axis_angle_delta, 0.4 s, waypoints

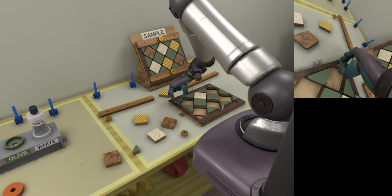R 537 -132 33, -1 -1 -100, 72 70 -2, 13, tips 15 30 124, 24 58 125, 6 59 125, -10 43 56, -22 42 51. Base. Camera -134 464 610, 72 -45 -53, -55 -83 -4

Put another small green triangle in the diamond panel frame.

position: 0.0 0.0 0.4; rotation: -0.95 -0.02 0.31 0.1; gripper: 3.3; thumb: 0.0 -1.1 0.0; index: 0.1 1.4 0.0; middle: 0.0 1.3 0.0; ring: 0.0 -0.1 0.2; little: 0.0 -0.1 0.1
base: 0.0 0.0 0.0
